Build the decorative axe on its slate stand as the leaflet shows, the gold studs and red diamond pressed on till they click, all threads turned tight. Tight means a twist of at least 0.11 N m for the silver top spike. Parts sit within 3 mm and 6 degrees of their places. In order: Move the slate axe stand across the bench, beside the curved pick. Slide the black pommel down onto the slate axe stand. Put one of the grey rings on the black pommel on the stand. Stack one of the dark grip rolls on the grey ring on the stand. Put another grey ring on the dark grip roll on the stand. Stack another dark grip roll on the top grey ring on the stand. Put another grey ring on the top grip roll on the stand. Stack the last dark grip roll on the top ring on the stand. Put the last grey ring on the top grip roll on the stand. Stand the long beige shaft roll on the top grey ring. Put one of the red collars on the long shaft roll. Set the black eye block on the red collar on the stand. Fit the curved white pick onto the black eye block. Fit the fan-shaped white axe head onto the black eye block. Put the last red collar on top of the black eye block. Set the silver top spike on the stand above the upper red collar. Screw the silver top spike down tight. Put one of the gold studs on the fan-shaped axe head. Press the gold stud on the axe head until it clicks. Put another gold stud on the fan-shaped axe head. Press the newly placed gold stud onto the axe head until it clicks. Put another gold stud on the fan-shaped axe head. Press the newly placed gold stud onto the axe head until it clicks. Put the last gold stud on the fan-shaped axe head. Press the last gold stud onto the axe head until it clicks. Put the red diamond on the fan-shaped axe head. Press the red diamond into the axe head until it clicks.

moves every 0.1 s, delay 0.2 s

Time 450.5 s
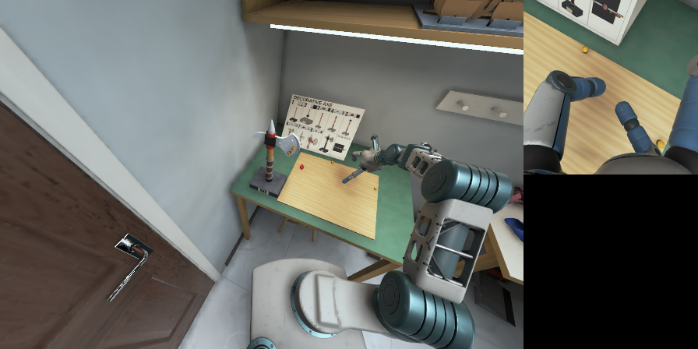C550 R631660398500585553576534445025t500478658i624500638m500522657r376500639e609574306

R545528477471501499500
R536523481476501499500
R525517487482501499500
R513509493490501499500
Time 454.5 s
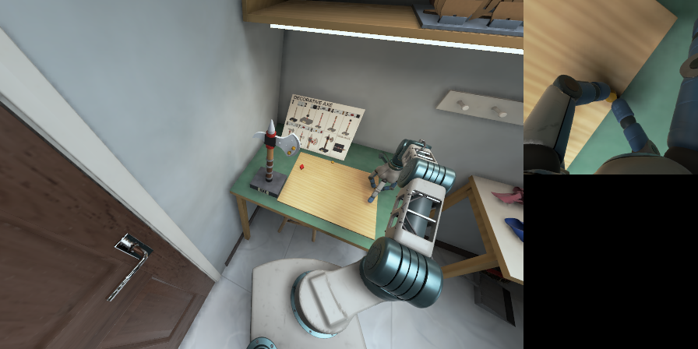C550 R655683383500600500576500435008t500487656i614500647m500514657r388500648e617594326

R500498500
Rt500499501i509500492m500501501r489500491
Rt500500501i506500495m500499500r493500494
Rt500501500i502500498r497500497
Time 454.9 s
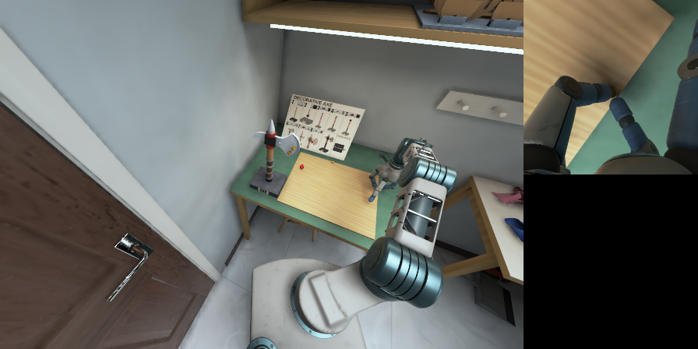C550 R655682383500600500576500435004t500488656i616500645m500511656r388500648e617593326

Rt500499501i503500497m500501501r494500495
R499496500500499500500i503500497m500502502
R499492500500496500500t500492501m500509502
R500490499500489500500t500491500m500510501
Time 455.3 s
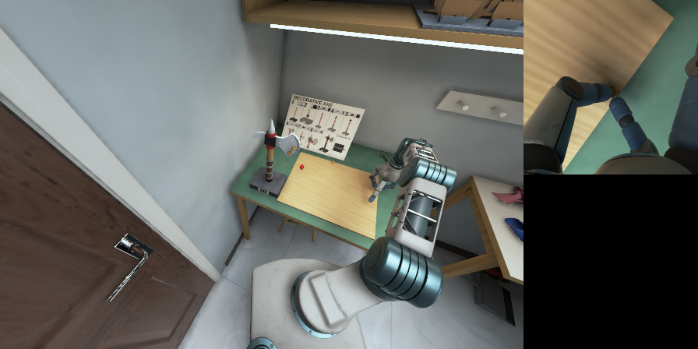C550 R655682383500600500576500435005t500488657i621500640m500511656r379500641e617593326

R500491499500481500500
R500493500500473500500
R500495500500468500500
R500497500500466500500e502504500
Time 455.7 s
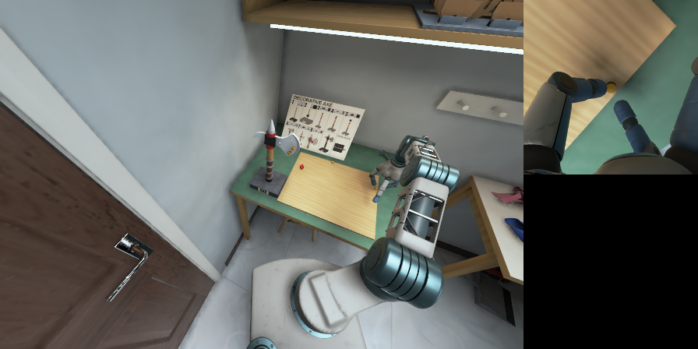C550 R654678383500600500588500452023t500479657i624500638m500521658r376500638e617591325

R500498500500465500500
R499498500500465500500
R500497501500465500500
R500497500499465500500
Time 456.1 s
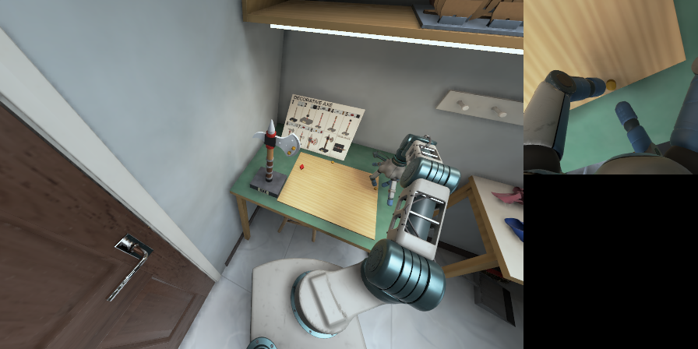C550 R654677383500600500600500500025t500478657i624500638m500522658r376500638e617592324

R500497500500465500500e501503499
R500497500500466500500
R500497500500469500500
R499498501500475500500
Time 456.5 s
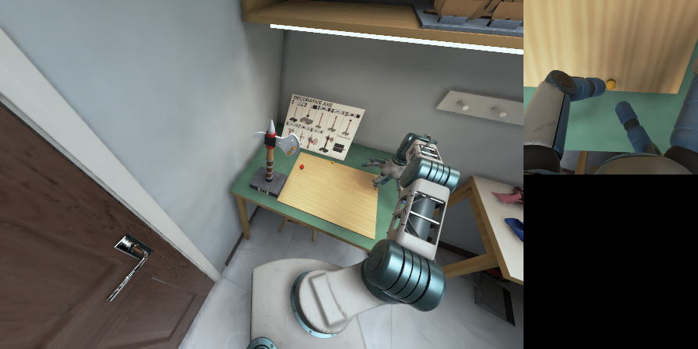C550 R654676383500600500587500549025t500478657i624500638m500522658r376500638e617593323

R499499501500482500500
R500499500500490500500
hold
R500500500
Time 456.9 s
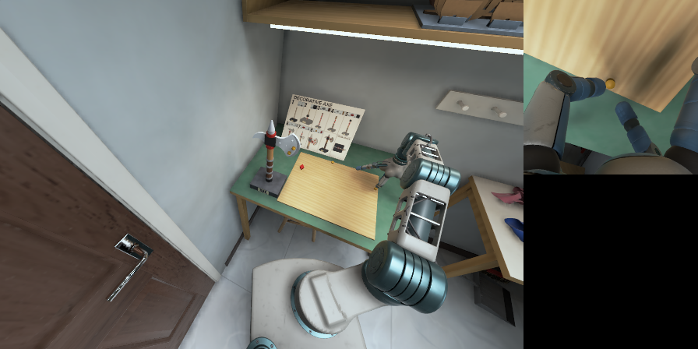C550 R654675383500600500566500575025t500478657i624500638m500522658r376500638e617592324

hold
hold
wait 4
R501508499
R501516499
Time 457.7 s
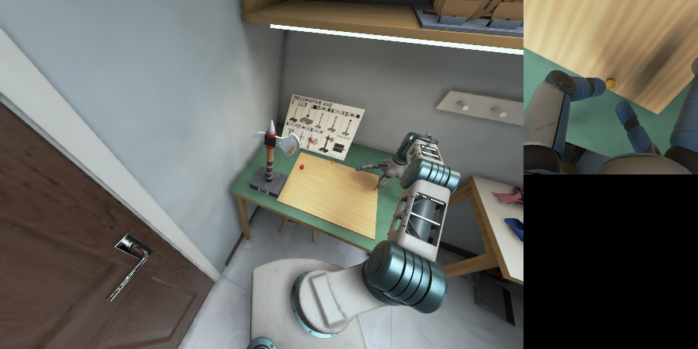C550 R654675383500600500565500576025t500478657i624500638m500522658r376500638e617592324

R501522500e502513502
R500521501e502514503
R500516500500501499500e500509502
R500510499e500505501
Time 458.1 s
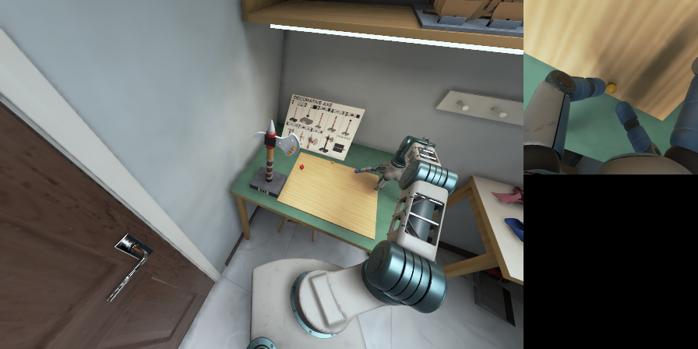C550 R655682383500600500565500576025t500478657i624500638m500522658r376500638e618597325

R500505499500500500500
hold
hold
R500502500
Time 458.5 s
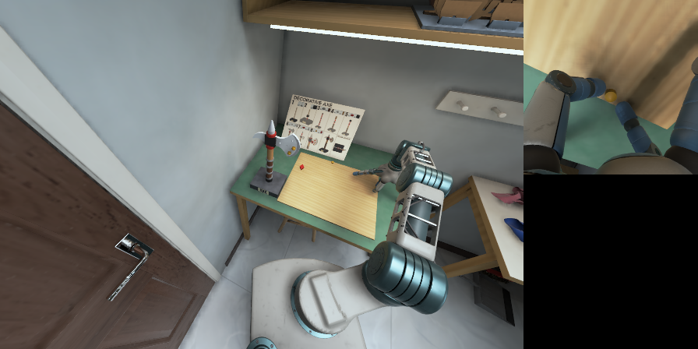C550 R655685383500600500566499575024t500479657i624500638m500522657r376500638e618598325

Rt500504500m500496500
hold
R500501499t500504500m500495500
Rt500504500m500495500
Rt500504500m500495500
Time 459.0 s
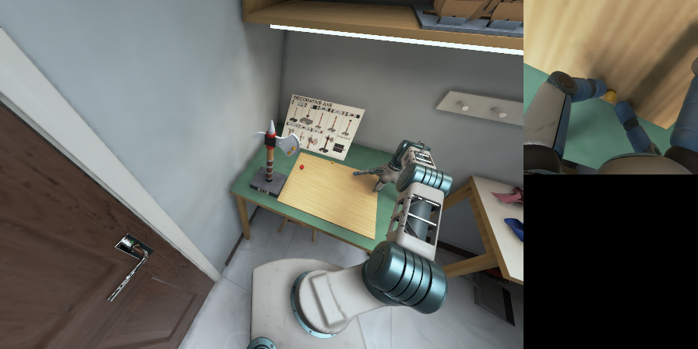C550 R655685383500600500566500575019t500482657i624500638m500519657r376500638e618598325

Rt500501500i499500501m500497499r501500501
Rt500502499i495500504m500496498r503500503
Rt500503499i494500505m500495498r505500504
Ri494500505r505500504
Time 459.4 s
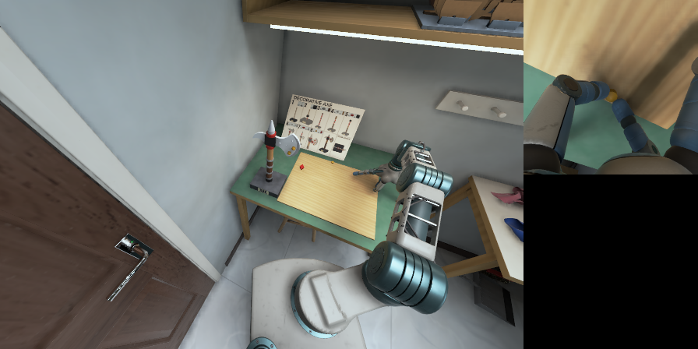C550 R655685383500600500566500575012t500485657i624500638m500515657r376500638e618598325

R500501500i495500504r504500504
Ri495500504r507500505
Ri495500504r507500505
Ri495500503r504500503
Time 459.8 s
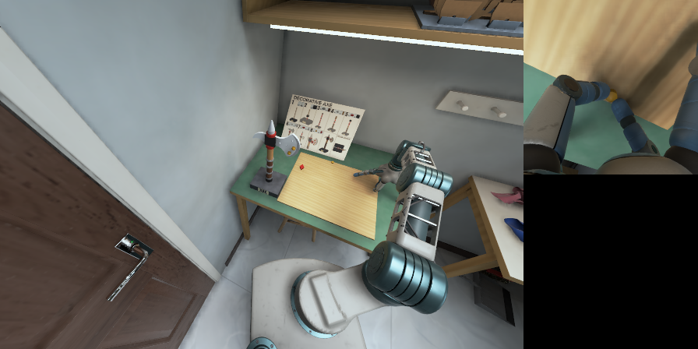C550 R655685383500600500566500575011t500485657i617500644m500515657r381500643e618598325

R500500500i497500502r503500502
hold
R500498500
R500497500
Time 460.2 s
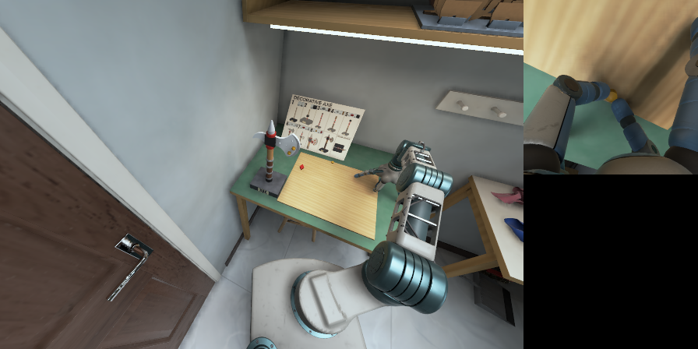C550 R655685383500600500566500575010t500485657i612500647m500515657r388500647e618598325

R500495500
R500495500
R500495500
R500497500t500502499i499500501
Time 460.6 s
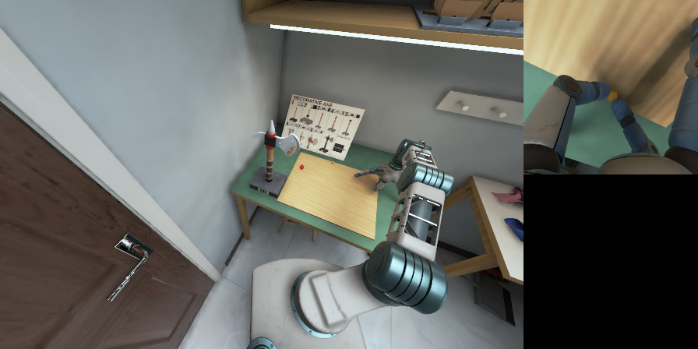C550 R655683383500600500566500575008t500486657i612500647m500513657r388500648e618597324

Rm500498499
Rt500499500i511500491m500501500r488500491
Rt500501500i507500495m500499500r493500495
Ri503500498r497500498
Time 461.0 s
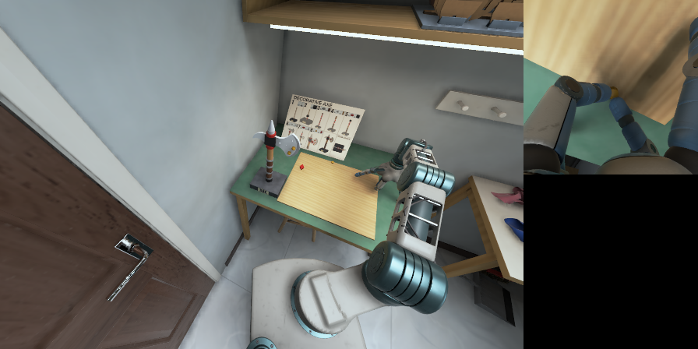C550 R655682383500600500566500575004t500488656i613500647m500511655r387500647e618597324

R500499500t500501500i496500503r503500502
R500493500i495500504r504500503
R499487500t500491501i507500494m500510502r493500494
R499483500t500489501m500512502
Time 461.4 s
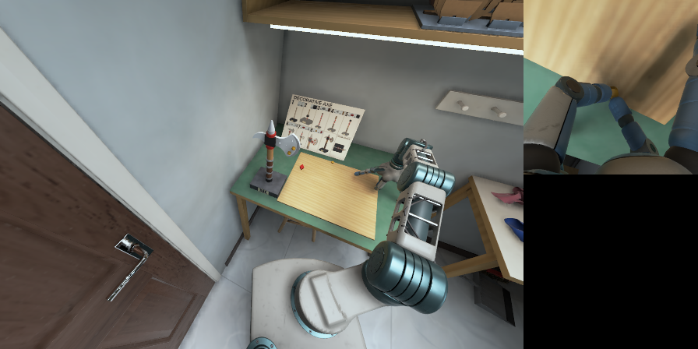C550 R655681383500600500566500575003t500488656i615500645m500510656r384500645e618596324

R500484500t500491501
R500489500
Rr499500499
hold
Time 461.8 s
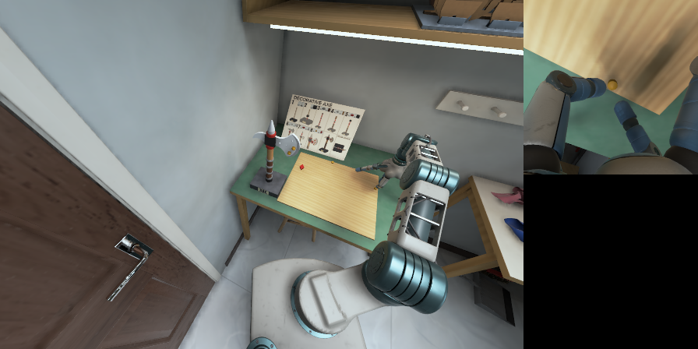C550 R655675383500600500566500575024t500478657i623500639m500521658r376500638e617593324

hold
hold
R501509501
R501517502
R501522502
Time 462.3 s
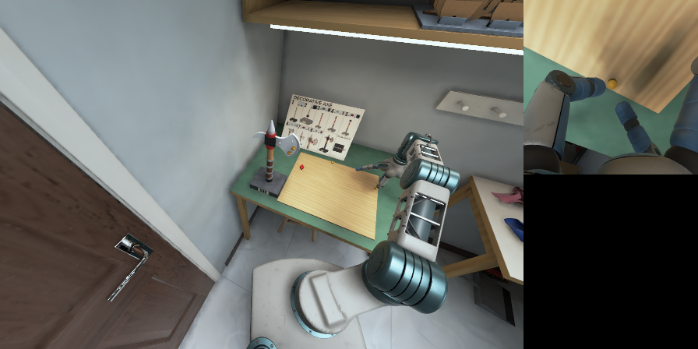C550 R655676383500600500566500575025t500478657i624500638m500522658r376500638e617593324

R501521502
R501517500
R500510500
R499504500
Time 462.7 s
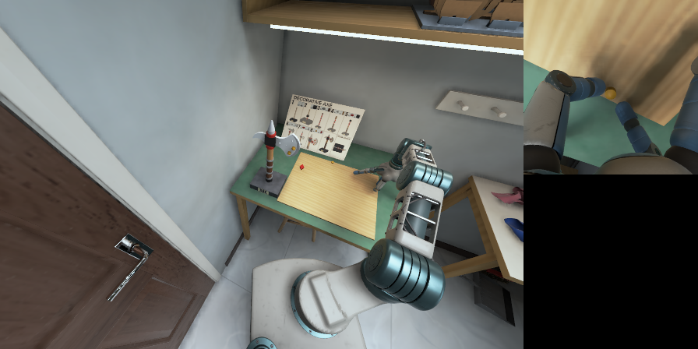C550 R655685384500600500566500575025t500478657i624500638m500522657r376500638e618598326

Re500505499
hold
Rt500504500m500496500
hold
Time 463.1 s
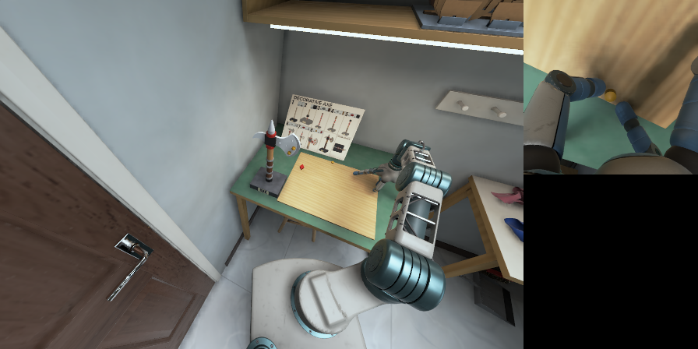C550 R655684384500600500566500575024t500478657i624500638m500522657r376500638e618598326

Rt500504500m500495500
Rt500504500m500496500
Rt500504500m500496500
Rt500502500m500498500
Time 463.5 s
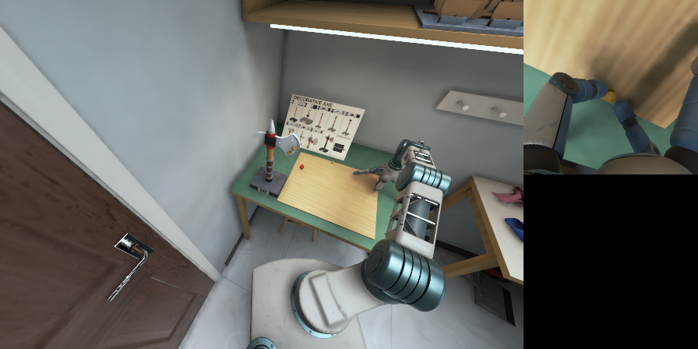C550 R655684384500600500566500575016t500483657i624500638m500517657r376500638e618598326

Rt500502499i498500502m500496498r503500502
Ri495500505m500496498r505500504
Rt500502499i493500506m500496498r507500506
Ri494500505
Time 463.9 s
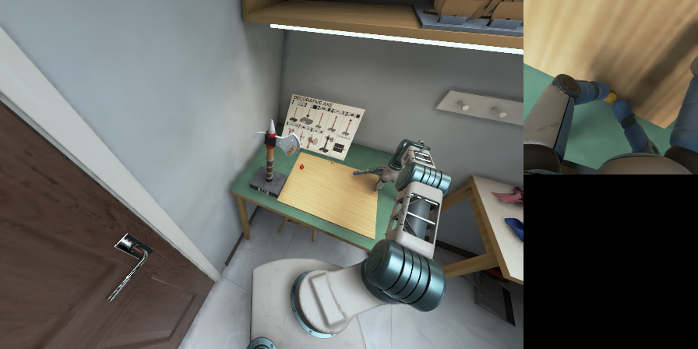C550 R655684384500600500566500575012t500485656i622500640m500515657r378500640e618598326

Rm500497499r505500504
Ri496500503r506500504
hold
hold
